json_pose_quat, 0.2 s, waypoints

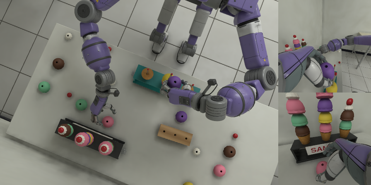R 683 -158 818, 29 49 -82, 87 -50 0, 66, tips 15 6 124, 23 87 125, 7 88 125, -10 40 66. L 467 68 1094, -50 -29 -82, -50 87 0, 50, tips 15 -14 124, 24 -78 125, 6 -80 125, -10 -43 56. Base. Camera 695 16 2256, -12 -5 -99, -37 93 0
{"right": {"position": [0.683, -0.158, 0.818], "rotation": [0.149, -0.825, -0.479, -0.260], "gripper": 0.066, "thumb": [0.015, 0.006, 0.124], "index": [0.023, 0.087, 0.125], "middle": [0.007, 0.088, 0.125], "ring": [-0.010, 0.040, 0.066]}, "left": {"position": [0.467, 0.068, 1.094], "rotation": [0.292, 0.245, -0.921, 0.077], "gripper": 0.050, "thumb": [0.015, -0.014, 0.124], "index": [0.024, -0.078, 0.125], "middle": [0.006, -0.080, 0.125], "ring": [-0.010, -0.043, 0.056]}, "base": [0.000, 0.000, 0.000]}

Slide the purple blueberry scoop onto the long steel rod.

{"right": {"index": [0.023, 0.088, 0.125]}, "left": {"position": [0.464, 0.067, 1.094], "rotation": [0.293, 0.245, -0.921, 0.078], "gripper": 0.035, "thumb": [0.017, -0.027, 0.123], "index": [0.023, -0.073, 0.125], "middle": [0.006, -0.074, 0.124]}}
